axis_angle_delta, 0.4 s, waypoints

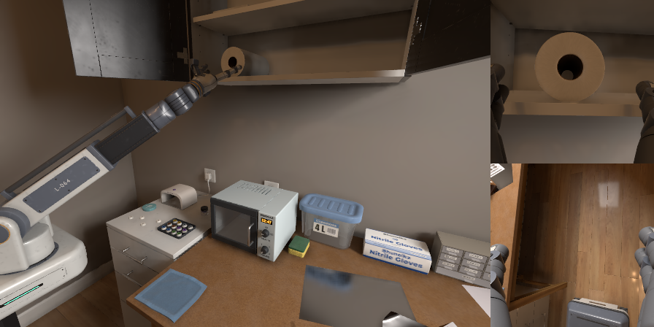R 661 -185 332, 54 38 -75, 11 -92 -39, 126, tips 0 -75 146, 12 74 147, -12 74 147. L 358 740 710, 3 88 48, 100 -3 -2, 126, tips 0 75 145, 12 -74 146, -12 -74 147. Camera 896 2 612, -48 83 -28, 86 51 1

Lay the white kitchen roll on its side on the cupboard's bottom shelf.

right rotation: 0.71 -0.69 0.16 0.1
left position: 0.0 -2.7 -1.0; rotation: 0.13 -0.24 0.96 0.1; thumb: 0.0 0.0 0.0; index: 0.0 0.0 0.0; middle: 0.0 0.1 0.0
